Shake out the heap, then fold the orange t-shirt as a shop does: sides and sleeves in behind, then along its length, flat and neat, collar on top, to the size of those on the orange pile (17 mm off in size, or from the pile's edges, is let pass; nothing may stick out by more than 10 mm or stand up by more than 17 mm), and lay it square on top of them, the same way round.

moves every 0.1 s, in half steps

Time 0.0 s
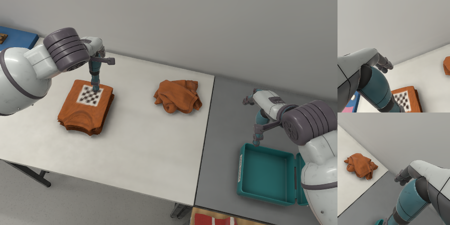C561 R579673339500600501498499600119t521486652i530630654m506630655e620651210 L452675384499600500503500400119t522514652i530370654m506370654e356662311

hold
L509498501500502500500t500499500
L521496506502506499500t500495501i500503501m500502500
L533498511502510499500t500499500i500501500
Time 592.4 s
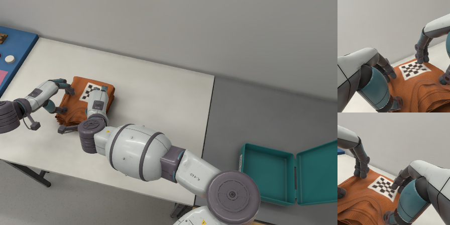C561 R445720375482591539516464592061t522517653i530598655m506598655e548650275 L414721380533590527474536410049t522476653i530407655m506407655e277691315

L497504497t500502500
L497502497
hold
L500502500
Rt500492501 L500502500t499503501
hold
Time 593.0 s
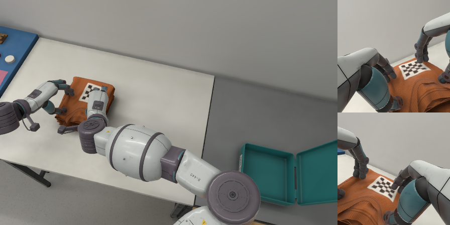C561 R445720375482591539516464592061t522517653i530598655m506598655e548651275 L414722379533590527474536410048t522476653i530407655m506407655e276691314

Lt499504501
R497500499t499492500 L500496500
R497494499 L500490500
R499488498 L500484500e503488503
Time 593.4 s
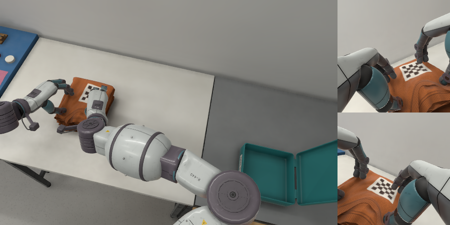C561 R444719375482591538516464592066t521513654i530598655m506598655e548650275 L414720379533590527474536410051t521479654i530407655m506407655e276691314

R499482498t500497500i500501500m500501500 L500480500t500504500i500498500m500498500e499482503
R501474497 L497472499t500502500
R503466495t500502500i500503500m500503500 L497466497t500499500
R506464492t500504500 L494466495t500501500i500497500m500497500
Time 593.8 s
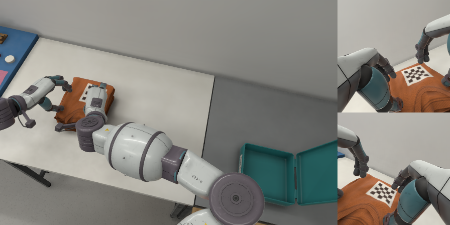C561 R445713374482590539516464592069t521511654i530600655m506600655e548647273 L413714379533590527474536410055t521480654i530405655m506405655e276687315

R507468489t500502500i500504500m500504500 L491468492t500500499i500498500m500498500
R512474486502500499500 L488472489503500501500t500504500i500495500m500495500
R517480480502498499500t500499500 L483480486503502501500t500501500i500499500m500499500
R525484473503494497500t500497500i500503500m500503500 L478484484504504501500t500504500i500496500m500496500
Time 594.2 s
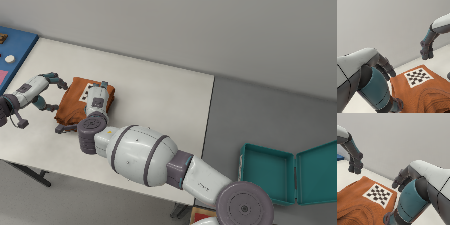C561 R447708371482590540516463591070t521513654i530603655m506603654e551645268 L411709377533590528474537411061t521483653i530402655m506401655e273685313

R534486467505492496500t500498500i500502500m500502500 L471484482506506500500t500501500i500499500m500499500e466488471
R540488460508488498500t500496500i500504500m500504500 L466484479508508500500t500504500i500496500m500496500e459488462
R545486457510486497500t500498500i500502500m500502500 L461486476508510500500t500501500i500499500m500499500
R550488453509486495500t500495500i500505500m500505500 L460488473511512501500t501504500i500496500m500496500
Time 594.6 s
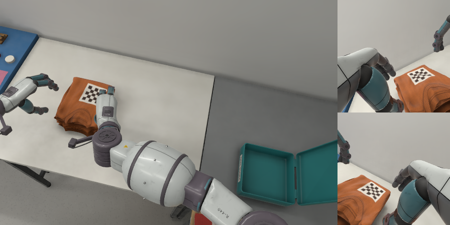C561 R457704362482588544506456590077t521509654i530607655m506607654e560647253 L403705372535588532468543416066t521485653i530399655m506399655e265683305

R554492450509486495500t500498500i500502500m500502500 L456490474511512501500t501501500i500499500m500499500
R554492450510484497500t500495500i500505500m500505500 L456490472511512501500t500504500i500496500m500496500
R555492449510484497500t500497500i500502500m500502500 L456490472511512501500t500501500i500499500m500499500
R554492452509484495500t500494500i500505500m500505500 L456492474510512499500t500504500i500496500m500496500
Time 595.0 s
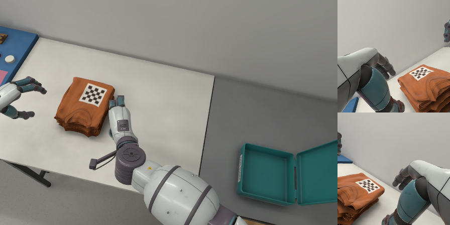C561 R469702351480585549494449586086t521505654i530611655m506611654e569655231 L393703366537585537460550423072t521488653i530396655m506396655e254682292

R551494455509484495500t500497500i500502500m500502500 L457494476510512499500t500501500i500499500m500499500
R546494459510486497500t500495500i500505500m500505500 L460494479510510499500t500505500i500496500m500496500
R543496464508488498500t500497500i500503500m500503500 L467494481508508500500t500502500i500499500m500499500
R537496470505490496500t500496500i500504500m500504500 L472494484506508500500t500505500i500495500m500496500
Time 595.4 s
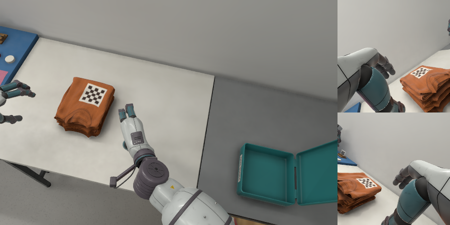C561 R479701342477582552484444581096t521499654i530616655m506616655e574665210 L385701361540582540455556430079t521492653i530393655m506393655e245681279

R526498477504492499500 L477496488504506501500t500507500i500493500m500493500
R513498488502496499500 L487498493t500510500i500490500m500490500
Rm500501500 Lm500492500
R501502502 L501502502500500500500i500496500
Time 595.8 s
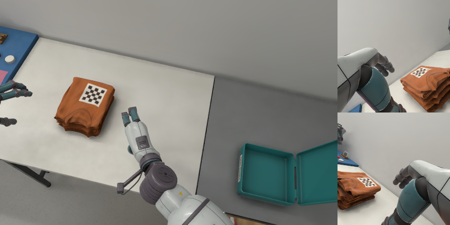C561 R481700340477582553481443580100t521497654i530618655m506618655e574670202 L383701360541582540454557432098t521501653i530383655m506383655e243680275

hold
L500500500
hold
hold
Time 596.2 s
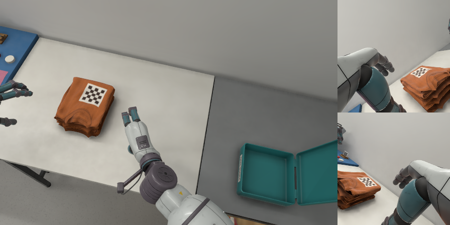C561 R481701340477582553481443580100t521497654i530618655m506618655e574670203 L383701360541582541454557432100t521502653i530382655m506382655e243680275

hold
hold
hold
hold
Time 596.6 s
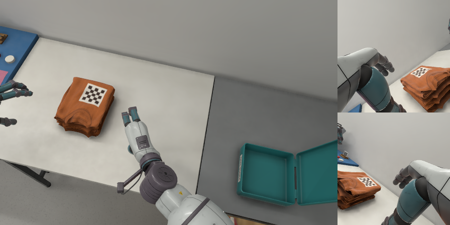C561 R481701340477582553481443580100t521497654i530618655m506618655e574670203 L383701360541582541454557432100t521502653i530382655m506382655e243680275

hold
hold
hold
hold
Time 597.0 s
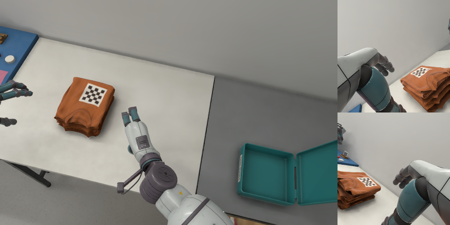C561 R481701340477582553481443580100t521497654i530618655m506618655e574670203 L383701360541582541454557432100t521502653i530382655m506382655e243680275

done
